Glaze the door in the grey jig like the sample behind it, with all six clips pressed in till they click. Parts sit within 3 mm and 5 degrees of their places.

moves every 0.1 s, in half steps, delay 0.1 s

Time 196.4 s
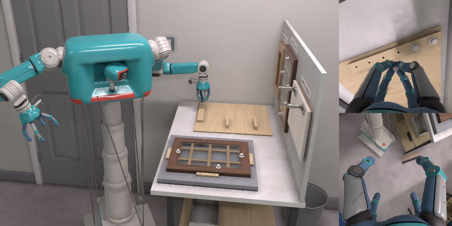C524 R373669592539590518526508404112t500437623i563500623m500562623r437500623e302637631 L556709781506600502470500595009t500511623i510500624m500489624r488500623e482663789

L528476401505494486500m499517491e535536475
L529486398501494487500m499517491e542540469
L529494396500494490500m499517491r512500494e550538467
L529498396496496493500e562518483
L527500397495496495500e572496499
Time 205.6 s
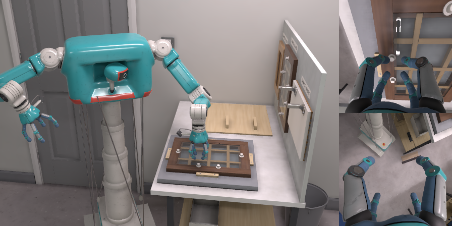C524 R373669591539590518526508404112t500437623i563500623m500562623r437500623e302637631 L538708617503600491442509581038t500526623i526500623m500474623r475500623e544670694

L529478602480504486500
L529490604482506486500
L531494604487506487500
L531496604493506487500
L531496602500506490500
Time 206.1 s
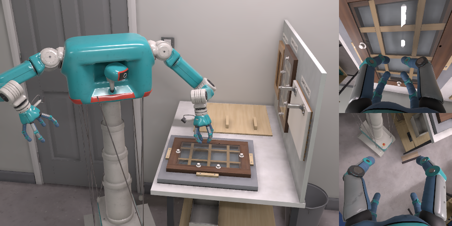C524 R373669591539590518527508404112t500437623i563500623m500562623r437500623e302637631 L547705645515596476448528581038t500526623i526500623m500474623r475500623e552670728

L531496602504506493500
L531498602509506496500
L533498601512504499500
L533498601515504501500
L533496601515504503500
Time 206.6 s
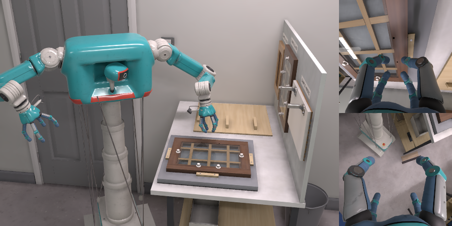C524 R373669591539590518527508404112t500437623i563500623m500562623r437500623e302637631 L555705670518597482453524585038t500526623i526500623m500474623r475500623e553661749

L533496601515504503500
L531498602513504503500
L529498602511506502500
L527498603511506502500
L523498604510504500500
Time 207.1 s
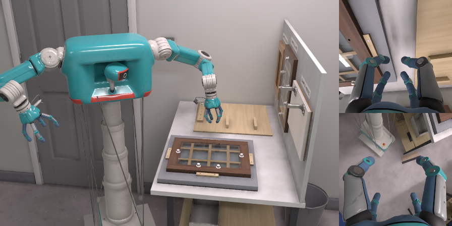C524 R373669591539590518527508404112t500437623i563500623m500562623r437500623e302637631 L564705698516598492456514589038t500526623i526500623m500474623r475500623e549646772

L517498605508504500500
L511496604508504500500e431478566
L505496606508504500500e410510561
L499498607508504500500e396528554
L493498607510504498500e391530545
